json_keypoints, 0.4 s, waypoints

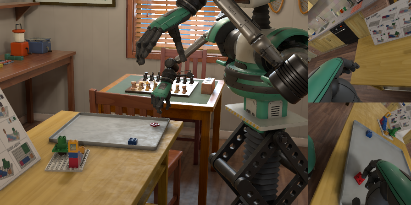R 205 -480 56, -3 -5 -100, 72 69 -6, 30, tips 16 16 107, 16 77 108, 6 43 75, -10 40 67, -21 39 60. L 460 291 440, 0 0 -100, -100 0 0, 96, tips 15 12 123, 21 -106 124, 4 -106 125, -13 -107 122, -28 -104 102. Base. Camera 806 1404 637, -27 -93 -26, -96 28 2
{"right": {"points": [209.3, -473.7, 175.7, 187.5, -497.2, 57.4, 223.1, -462.8, 54.4], "thumb": [16.0, 15.7, 107.4], "index": [16.1, 77.0, 108.1], "middle": [6.5, 43.4, 74.8], "ring": [-10.0, 40.1, 66.5], "little": [-20.9, 39.4, 60.0]}, "left": {"points": [459.9, 290.9, 560.4, 401.5, 290.6, 440.6, 517.5, 290.7, 440.3], "thumb": [15.1, 12.0, 123.1], "index": [21.1, -105.7, 124.2], "middle": [4.0, -106.2, 125.3], "ring": [-12.5, -106.9, 121.5], "little": [-28.1, -104.4, 102.2]}, "base": [0.0, 0.0, 0.000]}

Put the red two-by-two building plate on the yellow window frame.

{"right": {"points": [217.9, -468.9, 171.8, 204.8, -494.0, 53.1, 225.6, -455.0, 50.8], "thumb": [16.5, 20.7, 106.8], "index": [17.1, 73.1, 106.8], "middle": [6.5, 43.4, 72.6], "ring": [-10.0, 40.0, 63.9], "little": [-21.6, 39.7, 59.3]}, "left": {"points": [460.5, 291.4, 560.6, 402.4, 291.2, 440.6, 518.4, 291.3, 440.6]}, "base": [0.1, 0.0, 0.000]}
